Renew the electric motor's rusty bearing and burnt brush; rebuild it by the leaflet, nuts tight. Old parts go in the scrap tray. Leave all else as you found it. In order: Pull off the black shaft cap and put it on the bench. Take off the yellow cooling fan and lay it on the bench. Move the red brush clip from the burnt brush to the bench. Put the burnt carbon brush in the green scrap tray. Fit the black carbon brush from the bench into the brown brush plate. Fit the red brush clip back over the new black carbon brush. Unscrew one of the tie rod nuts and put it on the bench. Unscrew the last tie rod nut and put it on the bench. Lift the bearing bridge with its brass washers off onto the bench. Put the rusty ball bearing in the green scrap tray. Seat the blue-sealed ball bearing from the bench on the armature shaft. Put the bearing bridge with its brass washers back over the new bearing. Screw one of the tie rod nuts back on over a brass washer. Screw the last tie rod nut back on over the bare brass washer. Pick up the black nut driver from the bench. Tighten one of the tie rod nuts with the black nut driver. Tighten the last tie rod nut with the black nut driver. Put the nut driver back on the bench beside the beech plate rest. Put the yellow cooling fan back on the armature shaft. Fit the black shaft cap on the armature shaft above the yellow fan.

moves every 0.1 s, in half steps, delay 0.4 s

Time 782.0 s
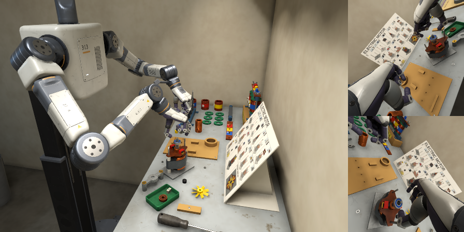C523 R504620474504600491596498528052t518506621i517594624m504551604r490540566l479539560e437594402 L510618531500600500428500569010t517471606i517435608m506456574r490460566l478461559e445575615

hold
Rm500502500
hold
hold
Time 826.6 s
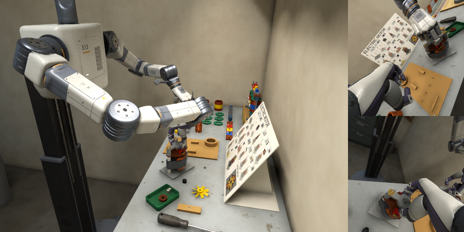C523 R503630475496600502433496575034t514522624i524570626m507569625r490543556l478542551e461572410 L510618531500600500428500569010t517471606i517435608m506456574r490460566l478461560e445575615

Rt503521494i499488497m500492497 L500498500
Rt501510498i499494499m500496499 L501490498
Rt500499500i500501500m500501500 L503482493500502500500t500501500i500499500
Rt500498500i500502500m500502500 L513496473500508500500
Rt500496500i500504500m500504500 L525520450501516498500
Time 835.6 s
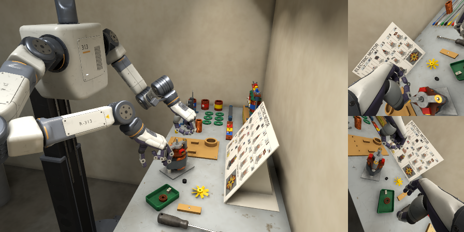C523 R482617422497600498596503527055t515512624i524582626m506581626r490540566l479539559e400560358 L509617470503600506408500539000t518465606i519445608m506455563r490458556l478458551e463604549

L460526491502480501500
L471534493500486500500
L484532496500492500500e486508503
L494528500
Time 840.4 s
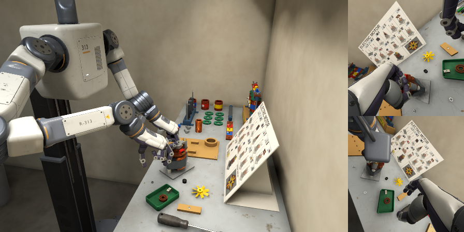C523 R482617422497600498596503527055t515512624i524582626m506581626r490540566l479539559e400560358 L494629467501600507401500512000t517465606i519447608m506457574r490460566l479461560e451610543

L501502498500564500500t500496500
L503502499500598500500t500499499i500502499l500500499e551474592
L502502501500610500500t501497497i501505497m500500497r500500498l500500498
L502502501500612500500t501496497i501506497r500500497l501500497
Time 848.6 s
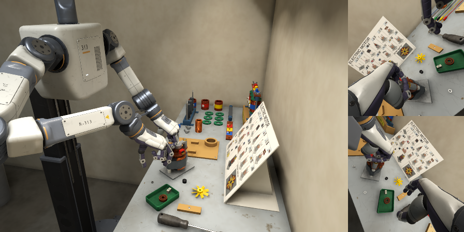C523 R482617421497600498596503527055t515512624i524582626m506581626r490540566l479539559e400560358 L494629467504600507417500556000t518461605i519450607m506456571r490460563l479461557e463603559

L500502500499612502500t501494497m500500497r500499498l500499498
L500502500499610502500m500500497l500499498
L501502498497588501500m500499498r499499498
L501502498497548501500t501493497m500499498r499499499l500499499
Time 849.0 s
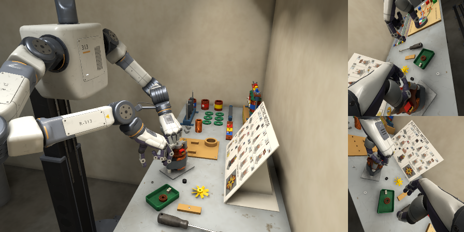C523 R482617422497600498596503527055t515512624i524582626m506581626r490540566l479539559e400560358 L494629466507600502480499598000t517460606i519450607m506456567r491460559l479460554e477590570

Lm500499499l500499499
Lr500498499
hold
L500502500
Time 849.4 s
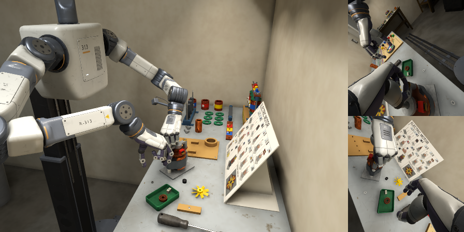C523 R482617422497600498596503527055t515512624i524582626m506581626r490540566l479539559e400560358 L494629466507600497545500589000t518460606i520450607m506456564r490459557l478459552e485582566

Lt501497498i501501498m500500502r500501502l500501501
Lt500504500i499493500m500501504r500501504l501501503
Lt500509502i498488501m500503509r500503507l501502507
Li498489501m500502508r500502507l500501505
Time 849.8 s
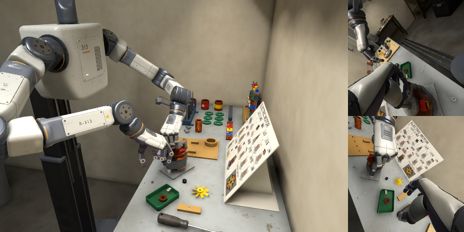C523 R482617422497600498596503527055t515512624i524582626m506581626r490540566l479539559e400560358 L494629466506600496547500588000t517460606i519450607m506455563r490457556l478458551e485582566

Lt500506501m500500506r500501505l500501502
Lt500502499m500499503r500500502l500500502
Lr500500502
L500498500t500503499i500497500
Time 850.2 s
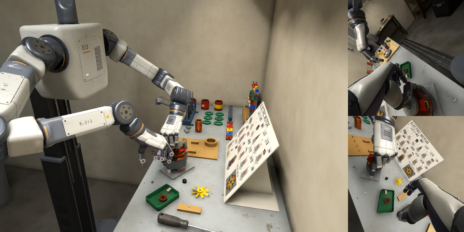C523 R482617422497600498596503527055t515512624i524582626m506581626r490540566l479539559e400560358 L494629466506600497547500588003t517467607i518440608m506458571r490460563l479460557e485582566

L500486500t500503500l500500501
L498474499500496500500
L492468493500484500500
L482470487500470500500l501500501
L473478481500458500500
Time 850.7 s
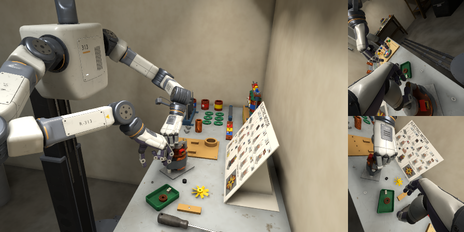C523 R482617422497600498596503527055t515512624i524582626m506581626r490540566l479539559e400560358 L494629466506600497547500588009t517470606i518436608m506457574r490460566l478460558e485581566

L471488480500448500500
L470494478500440500500
L470496478500436500500
L470500478500434500500
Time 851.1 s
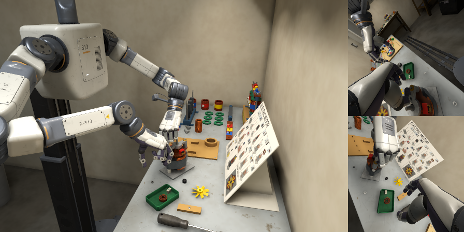C523 R482617422497600498596503527055t515512624i524582626m506581626r490540566l479539559e400560358 L492623464507600498534500594011t517472606i518434608m506457574r490460566l479461559e485581567

L472506479500432500500
L474516479500432500500
L476524480500434500500
L479536483501434498500
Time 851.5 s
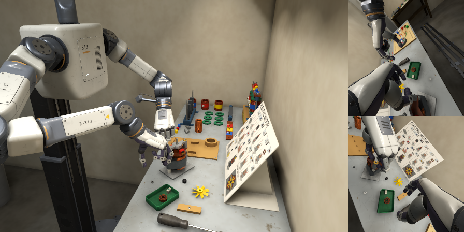C523 R482617422497600498596503527055t515512624i524582626m506581626r490540566l479539559e400560358 L486621460507600501493500600011t517472606i518434608m506457574r490460566l479460560e480589564

L482546487501434498500
L485556488501434498500
L488562491500434500500
L490566492500438500500
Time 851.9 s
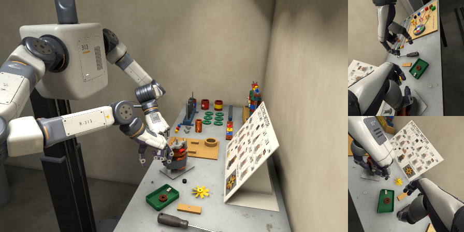C523 R482617422497600498596503527055t515512624i524582626m506581626r490540566l479539559e400560358 L480625456505600503448500586011t517472606i518434608m506457574r490460566l479460560e469600554

L493566495501442498500
L495564496501450498500
L497560497500456500500
L500556500500464500500
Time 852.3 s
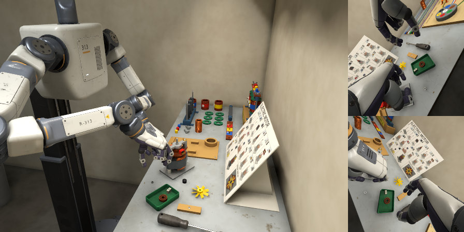C523 R482617422497600498596503527055t515512624i524582626m506581626r490540566l479539559e400560358 L477636454503600505415500553011t517472606i518434608m506457574r490460566l479460560e455608545

L500550500501472498500e481504478
L500540500501484498500
L500530500
L500516500499498502500
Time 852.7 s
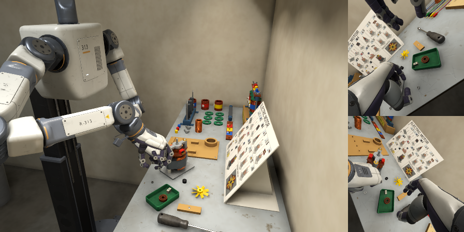C523 R482617422497600498596503527055t515512624i524582626m506581626r490540566l479539559e400560358 L476649453501600506402500521011t517472606i518434608m506457574r490460566l479460560e445612538

L500506500
L501500498500500500500
L500500500
hold
